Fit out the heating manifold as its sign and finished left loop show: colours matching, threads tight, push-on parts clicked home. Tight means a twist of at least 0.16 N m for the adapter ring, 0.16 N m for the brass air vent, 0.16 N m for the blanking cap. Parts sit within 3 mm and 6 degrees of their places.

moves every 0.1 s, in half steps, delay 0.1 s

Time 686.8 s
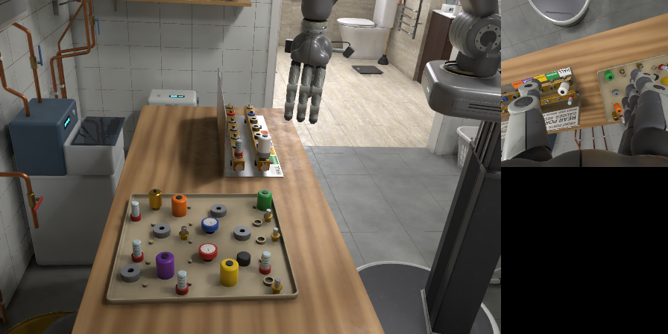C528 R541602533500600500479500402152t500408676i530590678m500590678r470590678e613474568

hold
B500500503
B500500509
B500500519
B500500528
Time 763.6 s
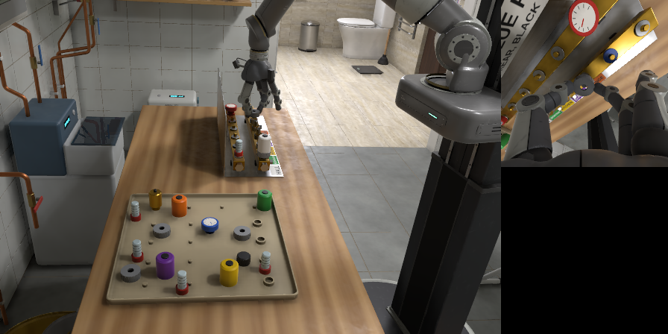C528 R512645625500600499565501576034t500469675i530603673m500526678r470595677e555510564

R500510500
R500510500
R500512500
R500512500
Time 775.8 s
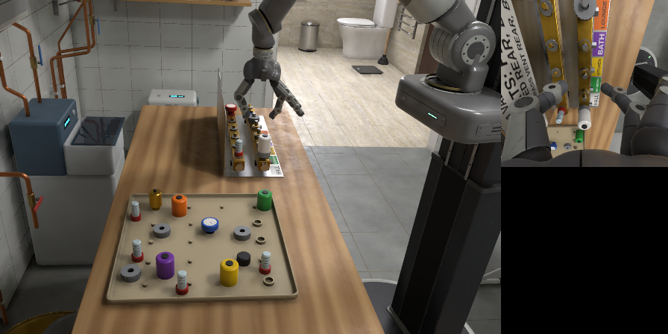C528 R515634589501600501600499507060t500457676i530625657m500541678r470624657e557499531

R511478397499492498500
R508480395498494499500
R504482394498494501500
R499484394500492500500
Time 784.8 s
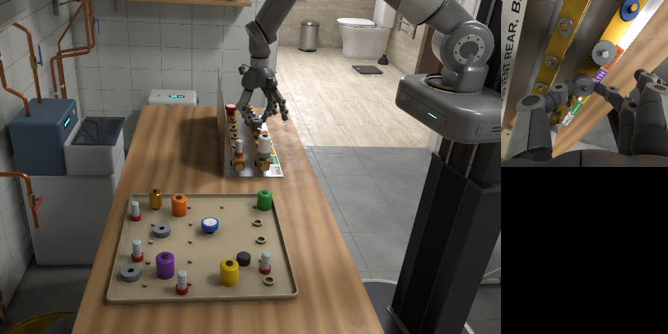C528 R514646608502600500583498556034t500470676i530596676m500527678r470595676e552507550

R500510500
R500510500
R500510500500502500500
R500506500500516500500
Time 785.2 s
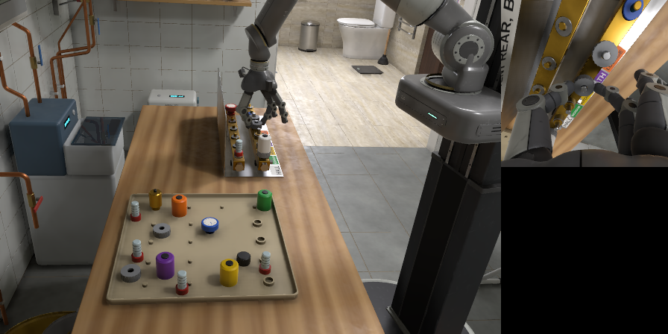C528 R514648608502600500583498556034t500470676i530596676m500527678r470595676e551509550

R500502500500530500500
R500502500500536500500
R499502498500536500500
R499502498500536500500
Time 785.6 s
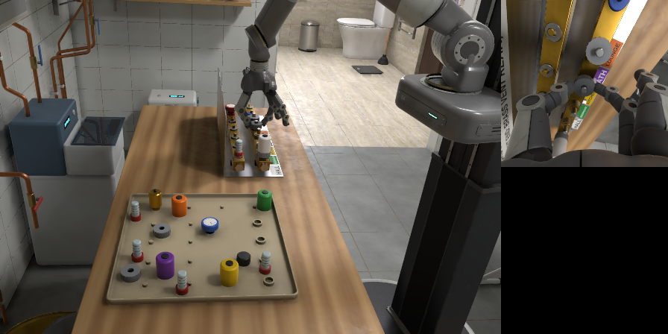C528 R514649608502600500593498537034t500470676i530596676m500527678r470595676e550510549

R499502498500534500500
R500502500500522500500
hold
hold
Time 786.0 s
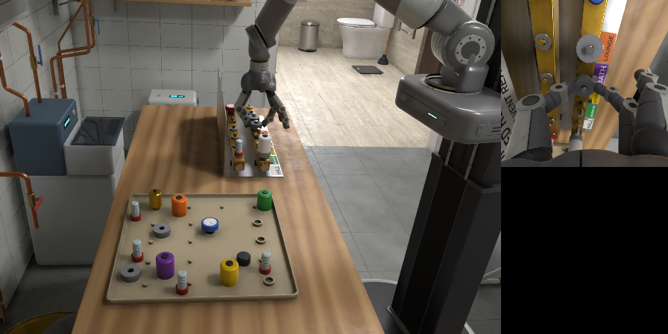C528 R514649608502600500598498518034t500470676i530596676m500526678r470595676e549512546

R490506522500484500500t500508498m500487496
R478508538502470499500t500503499m500495499
R467506531502464501500t500499500m500499500
R469504495501466502500t500496501m500503501
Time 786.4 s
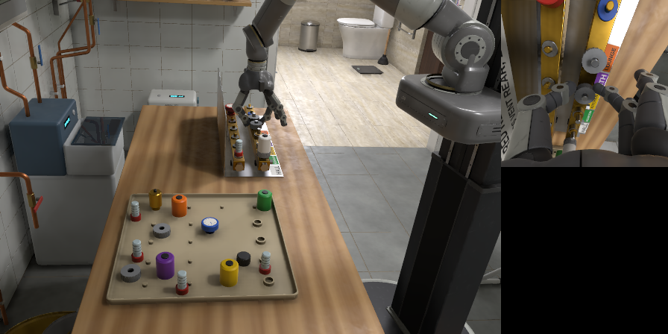C528 R511650613502600501595498532028t500473675i530596676m500524677r470595676e548514549

R503498447501478502500m500504501
R535496421m500501500
R554500442m500492498
R551500502m500489498
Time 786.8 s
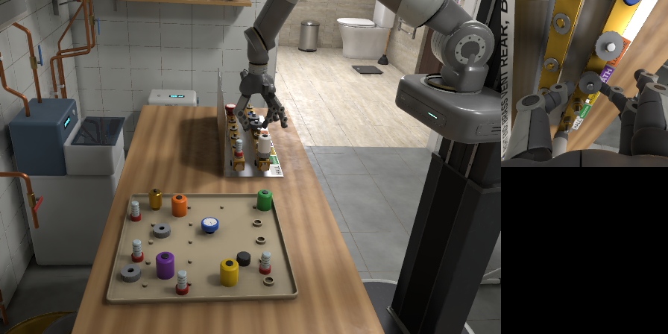C528 R514650603501600501589499545041t500469676i530595676m500533679r470595676e550510546

R518502559i500511494m500497499r500511494
R475500583i500517490m500501500r500517491
R450500557i500517490r500516491
R452502500t500508498i500511493r500512493
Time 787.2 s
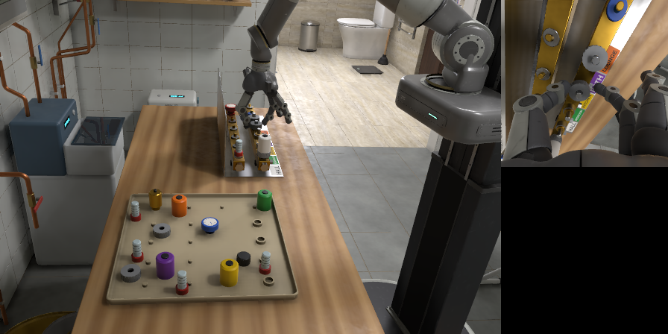C528 R513650614501600501589499545041t500464677i530608670m500528678r470607670e550511551

R485498442t500504499i500509494r500509493e500488466
R527498417t500501500i500508493m500501500r500509493
R552500445
R551500503m500491498
